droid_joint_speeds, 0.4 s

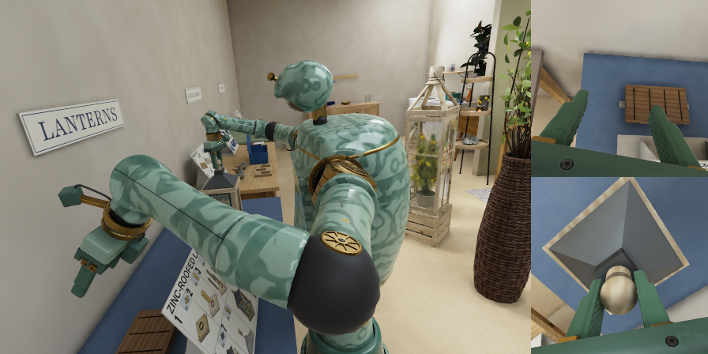R joints 86 73 -64 81 -145 134 162, 450 -530 325, 2 1 -100, 44 90 1, 32. L joints 121 77 -99 117 -121 80 10, 506 357 402, 64 -10 -77, -17 -98 -1, 65. Torso joints 379. Base. Camera 184 770 689, 4 -94 -33, -99 0 -10

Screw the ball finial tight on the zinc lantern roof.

[0.02, -0.02, -0.02, -0.03, -0.02, 0.02, -0.02, 0.62, 0.00, 0.00, 0.00, 0.00, 0.00, 0.00, 0.00, 0.41, 0.000, 0.000, 0.000, 0.000]
